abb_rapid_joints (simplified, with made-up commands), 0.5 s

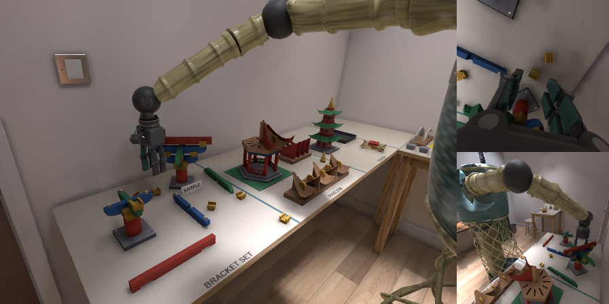R joints 92 35 56 76 101 59 -35, 859 -266 117, -1 0 -100, 96 -29 -1, 48. Torso joints 813. Camera 329 358 502, 35 -86 -38, -92 -38 3
MoveAbsJ [91.8,34.7,55.9,76.5,100.6,58.9,-35.2], v10, fine, tool0;
g_MoveTo 47.7;
Set_torso [812.9];

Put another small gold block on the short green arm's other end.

MoveAbsJ [91.0,34.4,55.8,75.9,100.3,58.1,-35.2], v30, fine, tool0;
